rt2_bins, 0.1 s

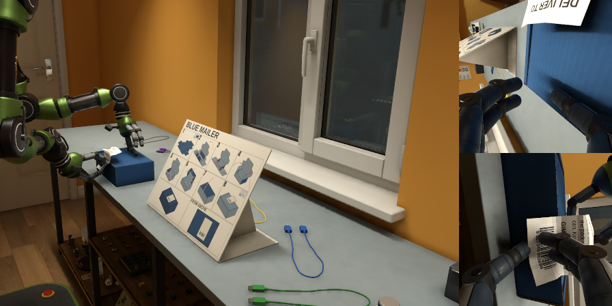R 348 -19 50, 93 21 -31, 32 0 95, 13, tips 0 -13 145, 12 12 146, -12 23 146. L 488 -25 109, 2 -82 -58, 1 58 -82, 34, tips 0 27 146, 12 -24 147, -12 -24 147. Base. Camera -101 -1456 533, 56 78 -28, 82 -57 2

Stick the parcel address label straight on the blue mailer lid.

0 128 128 128 128 128 128 255 128 129 127 128 127 127 128 128 128 119 128 128 128 128 128 151 128 128 128 128 128 128 128 128 128 128 128 128
